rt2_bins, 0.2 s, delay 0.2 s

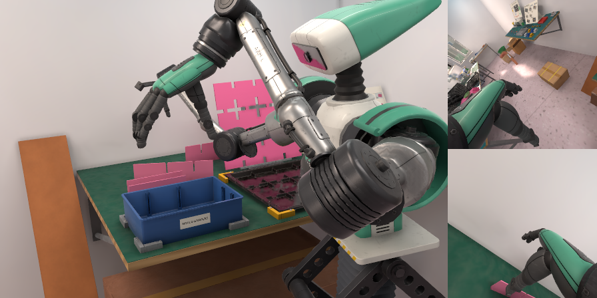R 397 -795 273, -11 -44 -89, 19 -89 41, 96, tips 15 -12 123, 24 105 124, 6 106 125, -10 40 67, -21 39 59. L 429 171 403, 0 1 -100, -100 0 0, 96, tips 15 12 123, 21 -106 124, 4 -106 125, -13 -107 122, -28 -104 102. Base. Camera 486 895 592, -18 -94 -29, -98 19 -3

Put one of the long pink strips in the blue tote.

0 133 141 119 145 136 130 0 128 128 128 128 128 128 128 128 128 128 128 128 128 128 128 128 128 128 128 128 128 0 128 128 128 128 128 128 128 128 128 128 128 128 128 128 128 128 128 128
